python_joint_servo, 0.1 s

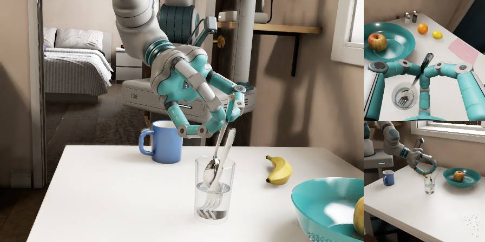R joints -27 2 45 85 95 42 -21, 497 458 188, 24 87 -44, 92 -35 -19, 5, tips 0 -18 162, 9 5 161, -7 5 161. Camera 1049 768 337, -79 -56 -23, -59 81 6
arm.servo_j([-0.467, 0.027, 0.783, 1.477, 1.666, 0.731, -0.370])
arm.gripper.move(0.005)
arm.move_thumb(0.000, -0.018, 0.162)
arm.move_index(0.009, 0.005, 0.161)
arm.move_middle(-0.007, 0.005, 0.161)

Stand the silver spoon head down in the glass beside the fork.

arm.servo_j([-0.460, 0.058, 0.820, 1.454, 1.712, 0.741, -0.438])
arm.gripper.move(0.000)
arm.move_thumb(0.000, -0.014, 0.159)
arm.move_index(0.005, 0.003, 0.157)
arm.move_middle(-0.002, 0.001, 0.157)
